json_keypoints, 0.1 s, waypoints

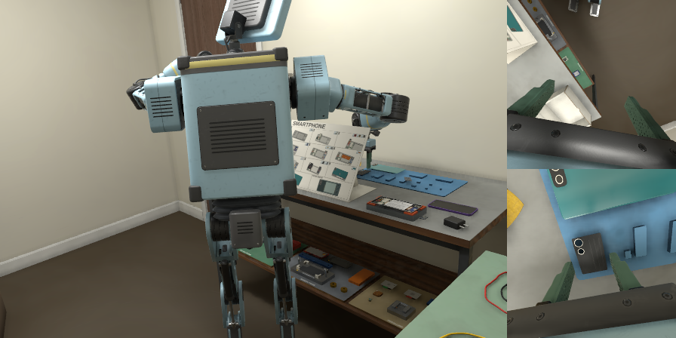R 411 -495 50, 0 0 -100, -73 -69 -1, 56. L 401 163 364, 0 0 -100, 0 100 0, 110. Base. Camera -1405 -126 613, 96 7 -29, 4 -100 -9
{"right": {"points": [410.6, -495.8, 170.0, 438.6, -469.4, 50.3, 383.7, -521.5, 49.8]}, "left": {"points": [401.2, 163.6, 484.1, 400.9, 228.3, 364.0, 400.9, 98.3, 364.2]}, "base": [0.0, 0.0, 0.000]}

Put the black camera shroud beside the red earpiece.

{"right": {"points": [408.8, -495.3, 166.6, 438.0, -469.1, 47.1, 383.2, -521.4, 46.2]}, "left": {"points": [400.7, 163.2, 484.9, 400.6, 228.1, 364.9, 400.7, 98.1, 365.0]}, "base": [0.5, -0.1, 0.000]}
